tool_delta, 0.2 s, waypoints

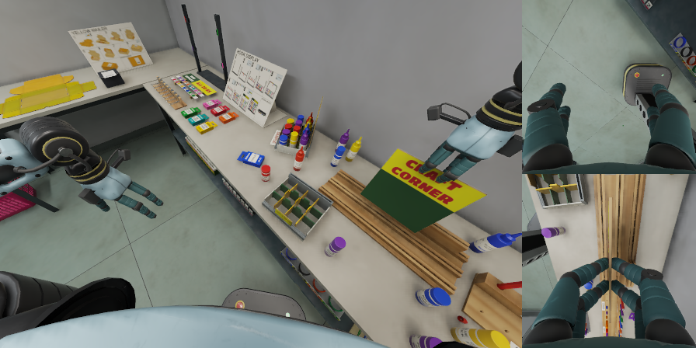R 397 308 252, 0 100 0, 77 0 64, 0, tips 19 -5 131, 19 9 131, -19 8 131, -19 -5 131. L -346 416 226, 0 100 0, 99 0 -15, 112, tips 19 66 131, 19 -66 131, -19 -66 131, -19 66 131. Base. Camera 598, 0 78 62, 100 0 0

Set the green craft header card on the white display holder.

R547481501500500498501t500512494i500481490m500481490r500518490 L500500500
